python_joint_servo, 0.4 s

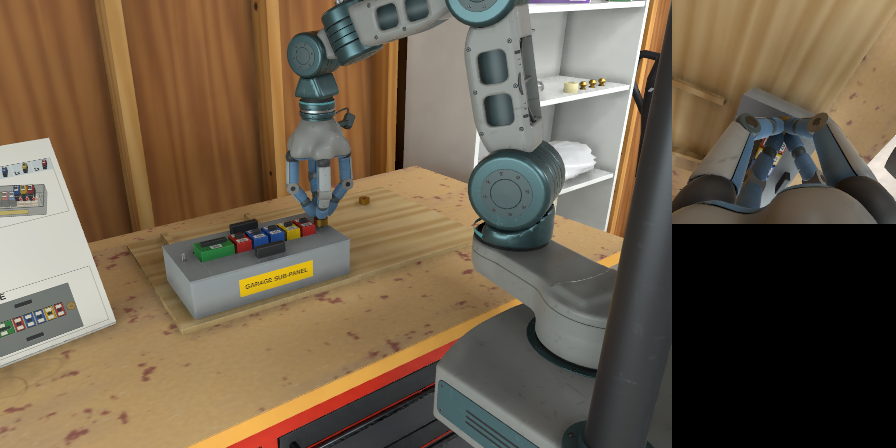R joints 12 -35 6 111 0 63 -133, 532 93 114, 0 0 -100, -91 42 0, 6, tips 0 -12 158, 13 0 158, 0 13 158, -13 0 158. Torso joints 577. Base. Camera -246 622 476, 75 -54 -39, -59 -81 -1
arm.servo_j([0.210, -0.603, 0.105, 1.930, 0.003, 1.108, -2.322])
arm.gripper.move(0.006)
arm.move_thumb(0.000, -0.012, 0.158)
arm.move_index(0.013, 0.000, 0.158)
arm.move_middle(0.000, 0.013, 0.158)
arm.move_ring(-0.013, 0.000, 0.158)
torso.move(0.577)
base.move(0.000, 0.000, 0.000)

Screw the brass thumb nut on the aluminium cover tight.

arm.servo_j([0.201, -0.590, 0.121, 1.944, 0.002, 1.081, -2.257])
arm.gripper.move(0.004)
arm.move_thumb(0.000, -0.012, 0.157)
arm.move_index(0.012, 0.000, 0.157)
arm.move_middle(0.000, 0.011, 0.157)
arm.move_ring(-0.011, 0.000, 0.158)
